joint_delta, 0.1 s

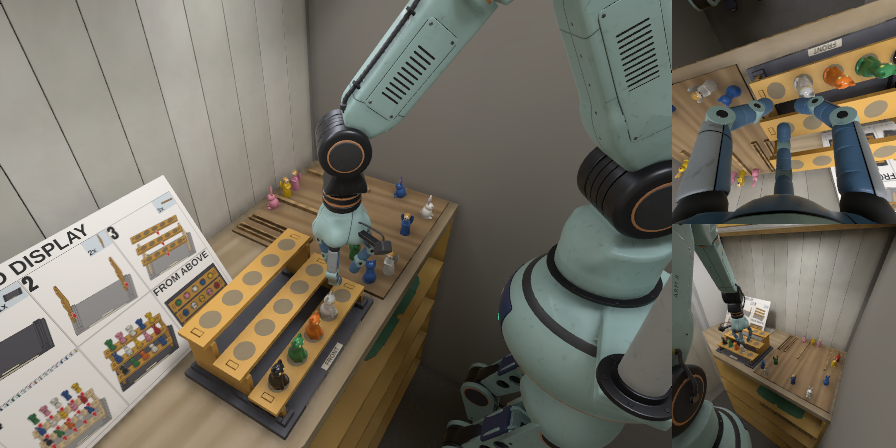R joints -30 21 119 -8 36 -7, 365 203 150, 2 -3 -100, 73 69 0, 29, tips 0 -23 147, 19 11 147, -20 11 147. Torso joints 309. Base. Camera 118 630 643, 40 -67 -62, -86 -51 0

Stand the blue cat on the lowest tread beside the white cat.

R565497546518453563501t500500500i501500500m500500500 B500500500
